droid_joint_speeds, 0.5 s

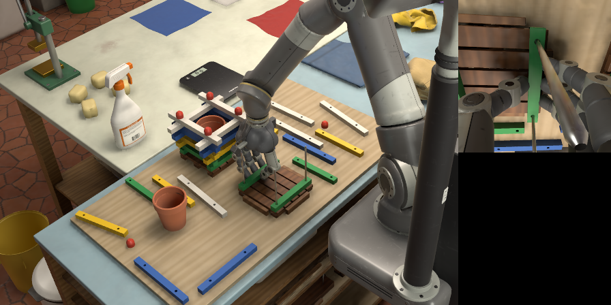R joints 27 32 29 120 -37 38 12, 533 -17 64, 4 0 -100, 100 -1 4, 13, tips 0 -19 175, 30 17 178, 0 17 178, -30 17 178. Torso joints 746. Base. Camera -416 905 1244, 58 -50 -64, -70 -71 -9

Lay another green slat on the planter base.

[0.00, 0.00, 0.00, 0.00, 0.00, 0.00, 0.00, 0.85, 0.000, -0.024, 0.005, 0.000, 0.017, 0.003, 0.000, 0.017, 0.003, 0.000, 0.017, 0.003, 0.000, 0.000, 0.000, 0.000]
